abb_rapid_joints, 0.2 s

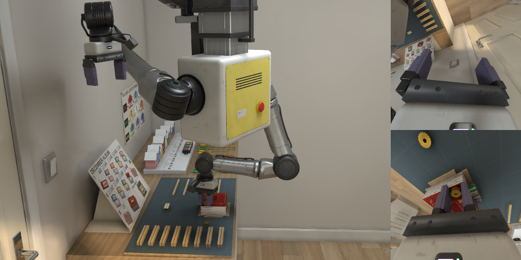R joints -22 12 -30 121 -1 -97 107, 203 -125 70, -1 0 -100, 97 26 -1, 24. L joints 113 -12 46 137 36 101 40, 140 391 671, -3 -1 -100, -1 100 -1, 94. Torso joints 652. Base. Camera -829 1178 855, 61 -74 -27, -78 -63 -3
T_ROB_R: MoveAbsJ [-22.0,12.2,-29.8,121.4,-0.7,-96.7,107.0], vmax, fine, tool0;
T_ROB_R: g_MoveTo 23.5;
T_ROB_L: MoveAbsJ [113.0,-12.3,45.6,137.1,35.9,100.8,40.2], vmax, fine, tool0;
T_ROB_L: g_MoveTo 94.0;
Set_torso [651.9];
Set_base [0.0,0.0,0.0];

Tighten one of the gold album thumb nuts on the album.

T_ROB_R: MoveAbsJ [-22.0,12.3,-29.9,121.4,-0.6,-96.7,106.9], vmax, fine, tool0;
T_ROB_R: g_MoveTo 33.6;
